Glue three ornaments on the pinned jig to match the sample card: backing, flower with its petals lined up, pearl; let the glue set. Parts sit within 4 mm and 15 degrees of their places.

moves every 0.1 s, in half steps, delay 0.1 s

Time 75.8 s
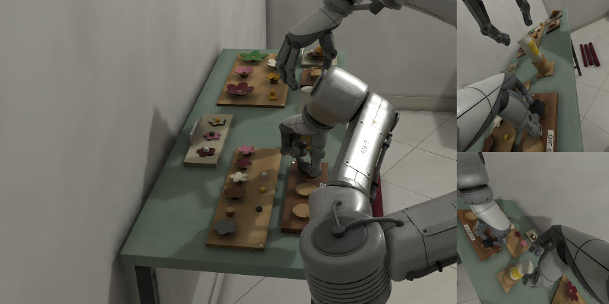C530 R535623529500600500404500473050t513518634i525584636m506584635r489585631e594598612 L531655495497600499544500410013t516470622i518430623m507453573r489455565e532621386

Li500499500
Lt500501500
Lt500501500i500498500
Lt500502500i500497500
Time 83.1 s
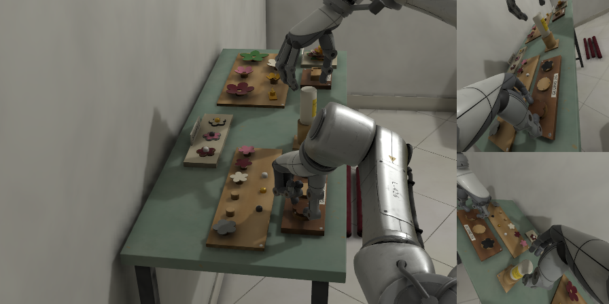C530 R535623529500600500404500473050t513518634i525584636m506584635r489585631e594598612 L526655462497600499548500412014t516470622i518428623m507452573r489455565e547617352

Lt499504500i499497500
Lt499509500i499494500m500500502r500501502
Lt498509500i499495500m500501504r500501504
Lt499506500m500501505r500501504
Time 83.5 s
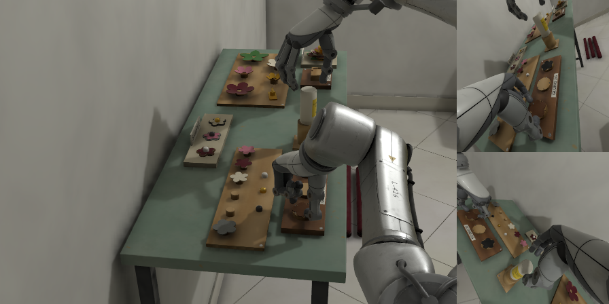C530 R535623529500600500404500473050t513518634i525584636m506584635r489585631e594598612 L525655462497600499548500412025t515479622i517422623m507453576r489456568e547617352

L502496501t500501500m500500504r500501504
L502488501t500498500m500500503
L499480498500498500500
L482470491501496496500
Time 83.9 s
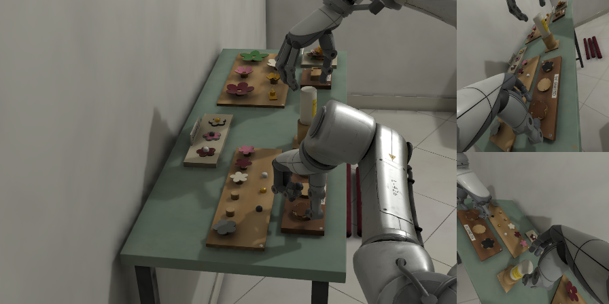C530 R535623529500600500404500473050t513518634i525584636m506584635r489585631e594598612 L525653462497600499549500413024t515478622i517421623m507453580r489457571e547616353

L462466486503492495500
L435470479506492493500
L416482474506492493500
L405490469504490493500
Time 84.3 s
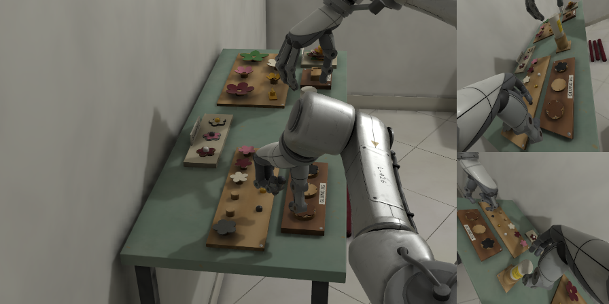C530 R535623529500600500404500473050t513518634i525584636m506584635r489585631e594598612 L513648458502600502553500415024t515478622i517421623m507453580r489457571e548610350

L407498469503490495500e498484499
L414502471503490495500e494492507
L426508474503490495500
L447512482505492495500
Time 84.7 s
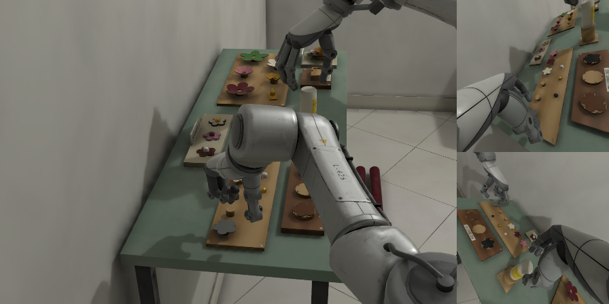C530 R535623529500600500404500473050t513518634i525584636m506584635r489585631e594598612 L494649452508600505559499419024t515478622i517421623m507453580r489457571e547609351

L466514487503494497500
L483508493
L497502497500498500500
hold
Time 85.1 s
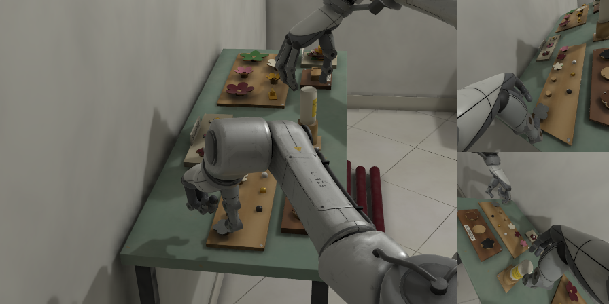C530 R535623529500600500404500473050t513518634i525584636m506584635r489585631e594598612 L490650451509599506561499421024t515478622i517421623m507453580r489457571e547610352

hold
R502518501 L501512502501500502500
R502536501 L501526502
R502548501 L501530502
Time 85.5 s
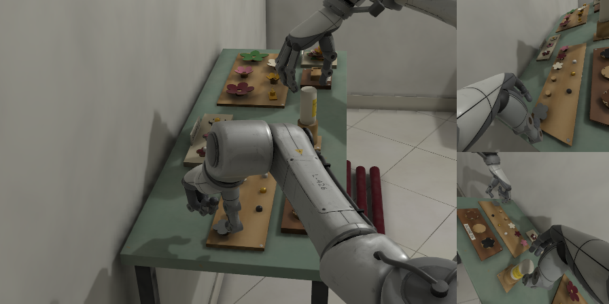C530 R536627529500600500404500473050t513518634i525584636m506584635r489585631e595600612 L491653451508599507561500421024t515478622i517421623m507453580r489457571e547612352

R501546498 L502522501
R502540499 L502512501
R502528499
hold
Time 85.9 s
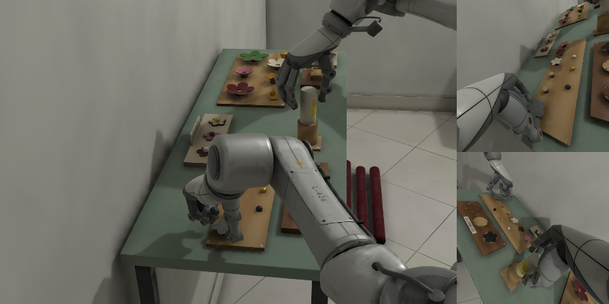C530 R535636529500600500404500473050t513518634i525584636m506584635r489585631e596604613 L490656451508599507561500421024t515478622i517421623m507453580r489457571e547614352

hold
hold
R502500501t501504500i500496500m500497500r500496500 Lt500497500i500503500
Rt501505500i500494500m500495500r500495500 Lt501495500i501505500
Rt501505500i500494500m500495500r500495500 Lt501495500
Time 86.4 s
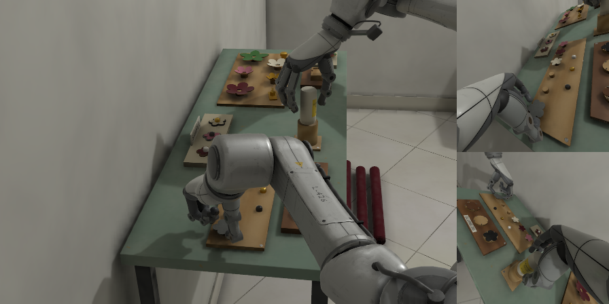C530 R535636530500600500404500473044t514521634i525580636m506581635r489581631e596604613 L490656451508599507561500421020t515475622i517424623m507453580r489457571e547614352

R502498499t501505500i500494500m500495500r500495500 Lt501495500i501504500
Rt501504500i500494500m500495500r500495500 Lt501495500i500504500
Rt501504500i500494500m500495500r500495500 Lt501495500i500504500
Rt501504500i500493500m500495500r500495500 Lt500499499i500501499
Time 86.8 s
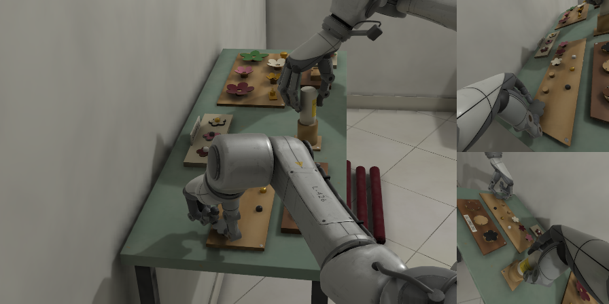C530 R536636529500600500404500473032t514526634i525573636m506575635r489575631e596604613 L490656451508599507561501421014t516471623i518428624m507453580r489457571e547614352

Rt501505500i500493500m500495500r500495500 Lt500496498i501504498m500500497r500499498
Rt500500499i500499499m500495500r500495500 Lt500496499r500500497
Rt500503499i500496499m500500499r500494500 Lm500500496r500500497
Rt501509498i499494498m500500499r500494500 Lt500497500i500503500m500500497r500500497
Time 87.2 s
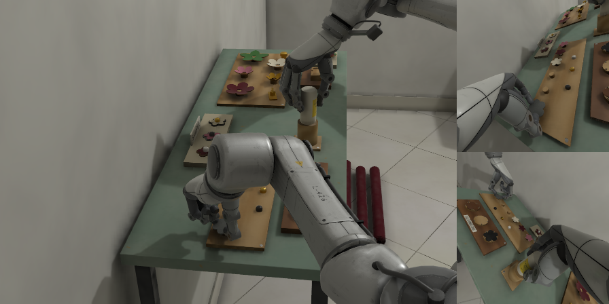C530 R536636529500600500404500473029t514525634i525570636m506571635r489568631e596604613 L490656451508599507561501421012t516470622i518429622m507453577r489456568e547614352

Rt501511498 Lm500500497r500500497
R502494499t501510499m500498500 L502496499t500496499m500500497r500500497
R502488499t501509499i499494499 L502490499t500496499m500500497r500499497
R500480500t501508498i499493498 L509480504499502502500t500496499m500500497
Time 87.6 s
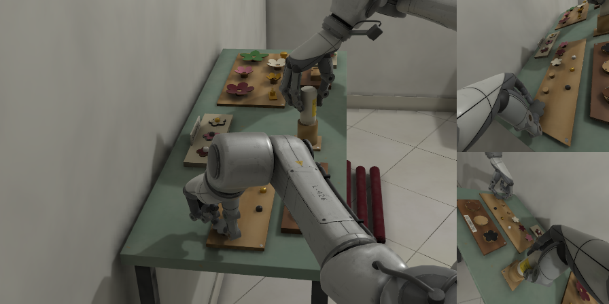C530 R536635529500600500404500473028t515527634i525570636m506572635r489564631e596604613 L490655451508599507561500421012t516469622i518429623m507453573r489456564e547613352

R500472500t501508498 L525468515499504504500t500498500m500499498r500499499
R502466501 L546466531497506505500t500498500m500499500
R502462499 L566472546497508505500t499498500m500500502r500500501
R502462499 L578480556497508505500t500498499
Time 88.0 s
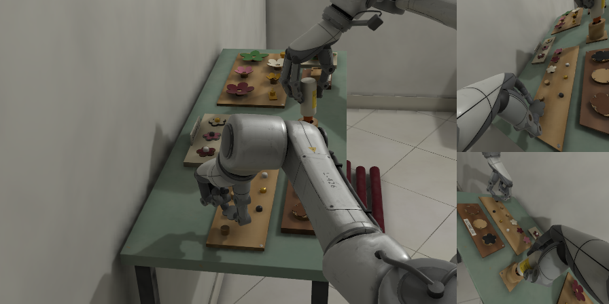C530 R535629529500600500404500473028t515527634i525569636m506572635r489564631e595601613 L499650457505600505558501418013t516470622i518429623m507452572r489455564e546611353

R502466499 L584488559497508505500
R502472501 L584494559497508505500t500497499
R502480501 L586498560497508505500t500496500i501503499m500500499
R502488501 L582504557497508505500t500495499i501504498r500500499
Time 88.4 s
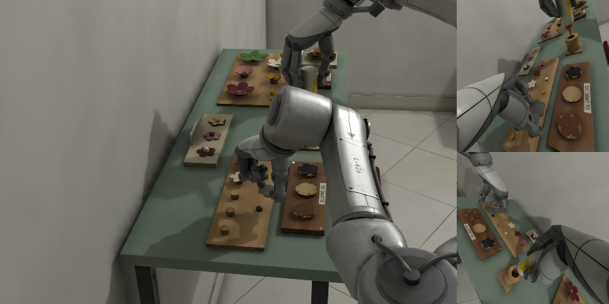C530 R535623530500600500404500473028t515527634i525570636m506572635r489564631e594598612 L515648469501600502553501415012t516469622i518429623m507453573r489455564e542613360

L574508550497508505500t500495499i501505498m500499498r500499498
R501496498 L558512540497508503500t500495499m500499498e481510542
L539514527497506503500t500495499
L523514514498504501500t500495499m500500499
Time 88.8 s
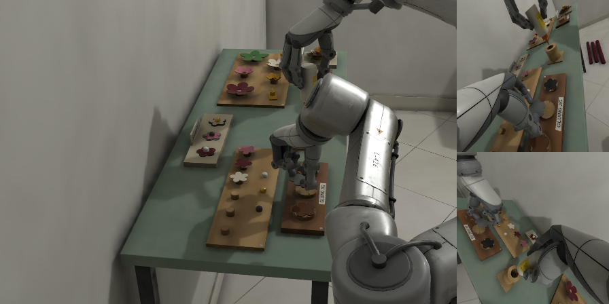C530 R535623530500600500404500473028t515527634i525570636m506572635r489564631e594598612 L527651478497600499549501413013t516469622i518429623m507452570r489454563e538616368

Lt499497499i500503499
Lt499497499m500500501r500501501
Lt499497499m500501502r500501502
Lt499497499m500501503
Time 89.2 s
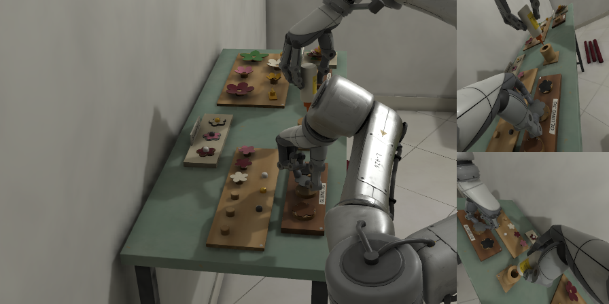C530 R535623530500600500404500473028t515527634i525570636m506572635r489564631e594598612 L528652479498600499548500412013t516469622i518429623m507452571r489455563e537617369

L501502496500502500500t499497499
L501510496499504502500
L503514497499504502500
L503512497
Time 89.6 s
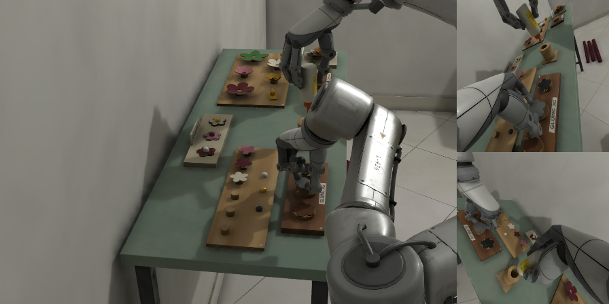C530 R535623530500600500404500473028t515527634i525570636m506572635r489564631e594598612 L528654478497600498546500411012t516469622i518429623m507453573r489455564e538618369

R502498499 L502506499t499497499r500500501
Lt499497499
Lt499497499
Lt499497499
Lt499497499
Lt499499500i500501500
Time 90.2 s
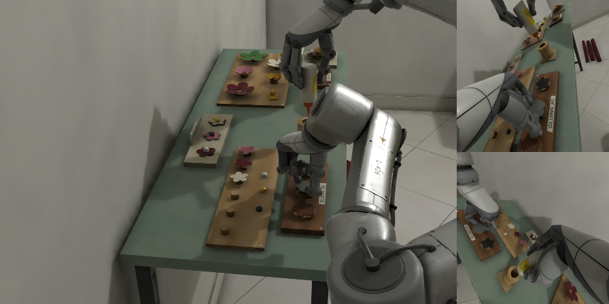C530 R535623530500600500404500473028t515527634i525570636m506572635r489564631e594598612 L528655478497600498546500411012t516469622i518429623m507453573r489455565e538619369

Lt500500501i500501500
Lt500501500i500499500
hold
Lt500501500i500498500
Rt500509499i500494499m500498499 Lt500502500i500498500
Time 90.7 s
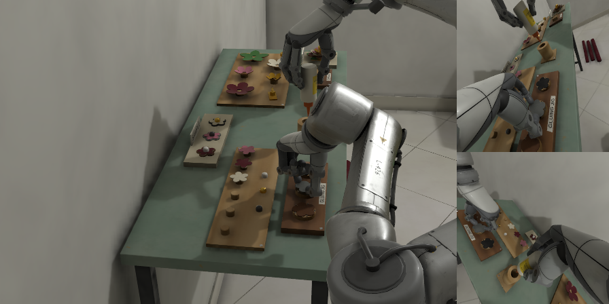C530 R535623530500600500404500473028t515527634i525570636m506572635r489564631e594598612 L528655478497600498546500411014t516470622i518428623m507453573r489455565e538619369

Rt500509499 Lt499506500i499495500m500500502r500500501
Rt500509499 Lt499506500i499495500m500500504r500501503
Rt500509498 Lm500500505r500501504
Rt500509498 Li500498500m500500504r500501504
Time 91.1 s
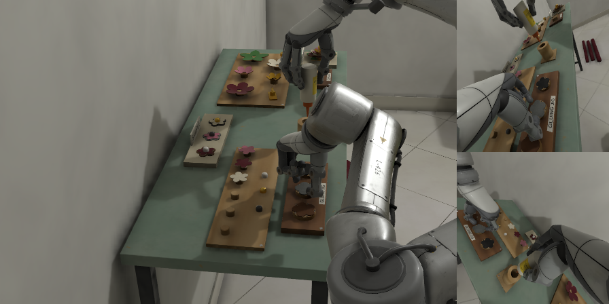C530 R535623530500600500404500473028t515527635i526570636m506572635r489564631e594598612 L528655478497600498546500411022t515476622i517423623m507453576r489456567e538619369

Rt500508498 Lt500501500m500500503
Lr500500502
hold
hold
R500496485 L501490498
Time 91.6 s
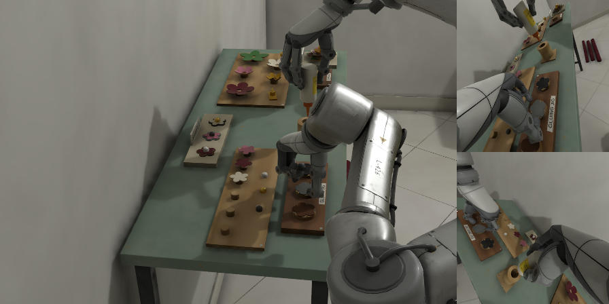C530 R535623530500600500404500473028t515527634i526570636m506572635r489564631e594598612 L528655478497600498546500411024t515477622i517421623m507453580r489456571e538619369

R498494468 L499480496502500499500
R494496443 L486472482503496497500
R491500423 L470470465503490495500
R489502406500500500500 L450474448503488495500
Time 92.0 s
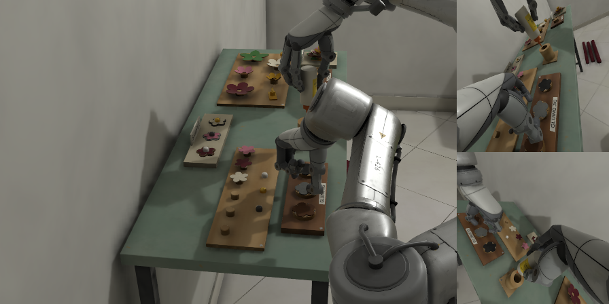C530 R534623520500600500404500473028t515527634i526570636m506572635r489564631e583598605 L525650475499600500549500413024t515477622i517421623m507453580r489456571e539615365

R488504396 L436478436505490495500
R487506391 L430486428503490495500
R487508391e409508406 L431490426503488495500
R487508393 L430492428503488495500
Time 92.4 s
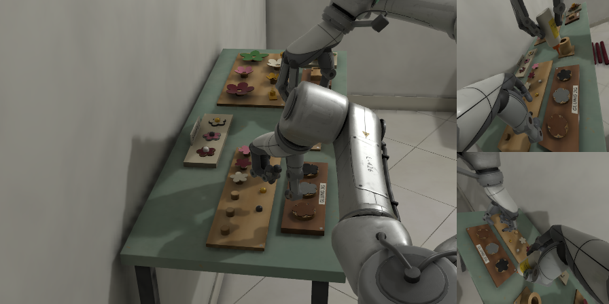C530 R532624501500600500404500473028t515527634i526570636m506572635r489564631e563598588 L513647463503600502555501416024t515477622i517421623m507453580r489456571e545610354

R487510393 L429494430503490495500
R487512393 L431496432503490495500
R488514396 L435498433503488495500
R490516404 L448498445503490497500
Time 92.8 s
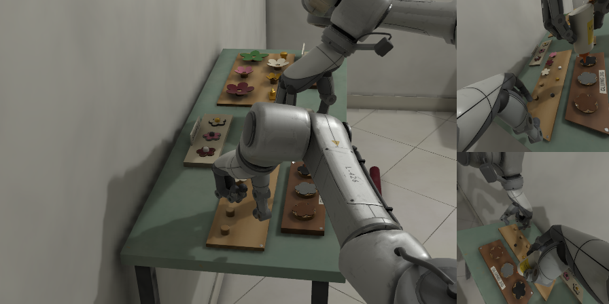C530 R529627478500600501404500473028t515527634i526570636m506572635r489564631e550598567 L499647449507600506561500421024t515477622i517421623m507453580r489456571e551607346

R492516419e469516422 L461498459502492499500
R494518443e479520447 L480498480
R497516466 L493496496500498500500
R500510485 L501496502
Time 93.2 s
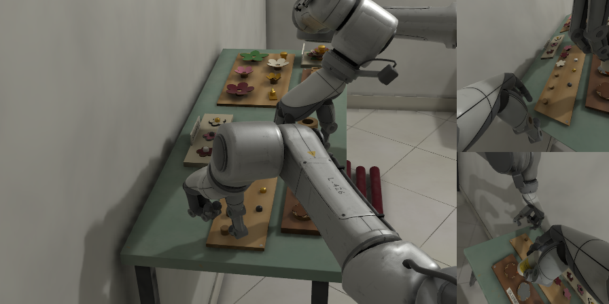C530 R527631463500600501404500473028t515527634i526570636m506572635r489564631e545600554 L492647441508599508564501424024t515477622i517421623m507453580r489456571e552607345

hold
R502498501498500499500
hold
hold
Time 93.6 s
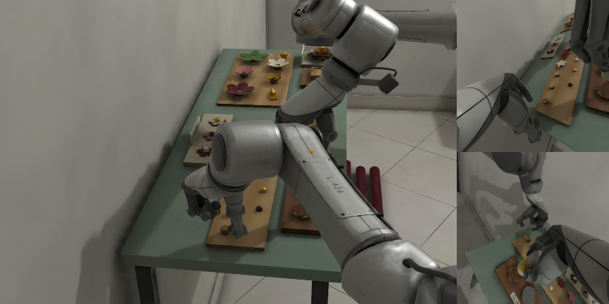C530 R527632461500600500404500473028t515527634i526570636m506572635r489564631e545600553 L492646441508599508565501424024t515477622i517421623m507453580r489456571e552607345

hold
R503498505 L503498505
hold
L503498505
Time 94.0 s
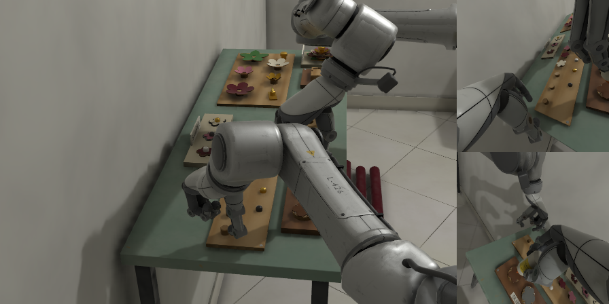C530 R527632462500600500404500473028t515527634i526570636m506572635r489564631e545600554 L492647442508599508565501424024t515477622i517421623m507453580r489456571e552607345

hold
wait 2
R504504501
R504510499
R504510499t502509498i498493498
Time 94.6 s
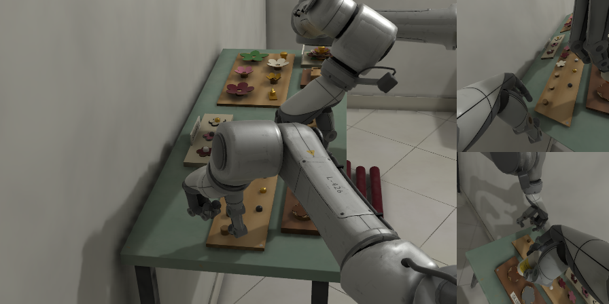C530 R527633462500600500404500473028t515527634i526570636m506572635r489564631e545601554 L492647442508599508565501424024t515477622i517421623m507453580r489456571e552607345

R504506501
hold
R501498502
R503488505
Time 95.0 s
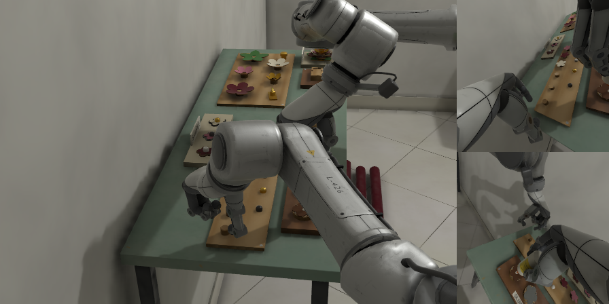C530 R527634462500600500404500473028t515527634i525570636m506572635r489564631e545601554 L492647442508599508565501424024t515477622i517421623m507453580r489456571e552607345

R503480513
R508478539
R514484566
R515496576
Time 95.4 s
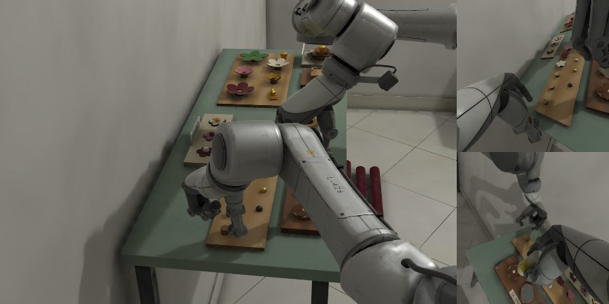C530 R528631467500600500404500473028t515527634i525570636m506572635r489564631e547600561 L492647442508599508565501424024t515477622i517421623m507453580r489456571e552607345

R515508570
R509516544
R506518518e510520517
Re501516502
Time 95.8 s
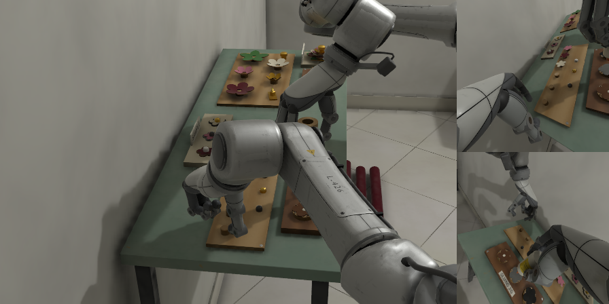C530 R530633478500600499404500473028t515527634i525570636m506572635r489564631e552602570 L492646442508599508565501424024t515477622i517421623m507453580r489456571e552607345

R502502501
R503488505
R503480513
R509478537
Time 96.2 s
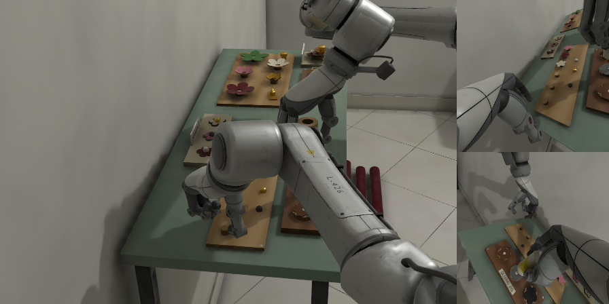C530 R530633479500600500404500473028t515527634i525570636m506572635r489564631e552602571 L492647442508599508565501424024t515477622i517421623m507453580r489456571e552607345

R514484564
R515496576
R514508572
R511516546
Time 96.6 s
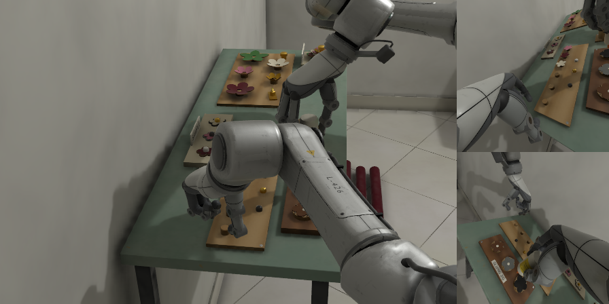C530 R532631493500600499404500473028t515527634i525570636m506572635r489564631e561601584 L492646442508599508565501424024t515477622i517421623m507453580r489456571e552607345

R506518518
R501512502
hold
R502498501
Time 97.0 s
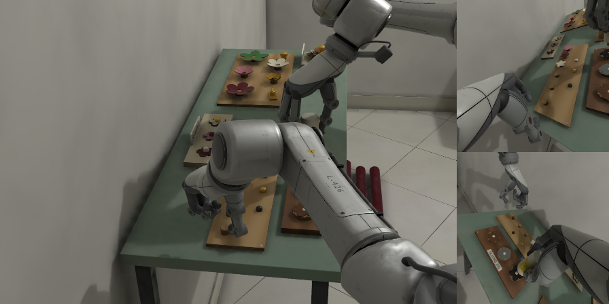C530 R532634495500600500404500473028t515527634i525570636m506572635r489564631e563603587 L492647442508599508565500424024t515477622i517421623m507453580r489456571e552607345

hold
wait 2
R502498499
hold
hold
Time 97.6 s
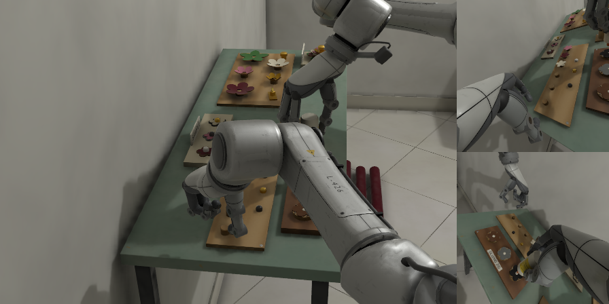C530 R532634495500600500404500473028t515527634i525570636m506572635r489564631e563603587 L492647442508599508565501424024t515477622i517421623m507453580r489456571e552607345

hold
R502488501 L504492509500502500500t500499500
R501476502 L505484522500504500500t500496499i500503499m500500499r500500499
R503466519e510492511 L507482543500508500500t500498500i500501500m500500501r501500500
R506460539e525488529 L509488562500510500500t500499500i500501500e463498546
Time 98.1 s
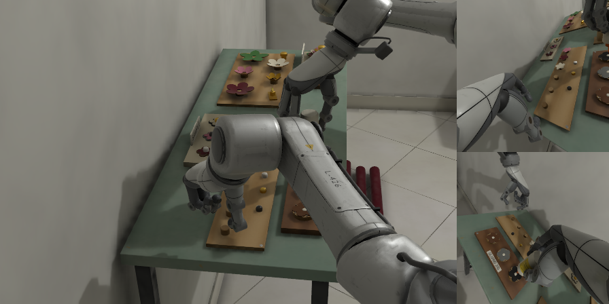C530 R532630496500600500404500473028t515527634i525570636m506572635r489564631e563601587 L492644446509599508562501422020t516475622i517423623m507453580r489456571e550607348

R508462564 L510494579500510500500t500496499i500504499m500500498r500500498
R509468583 L514496590499510502500t500499500i500501500m500500499r499500500
R511478594 L514502597500512500500m500500501r500500501
R511482594 L512506596500512500500t500502501m500500502
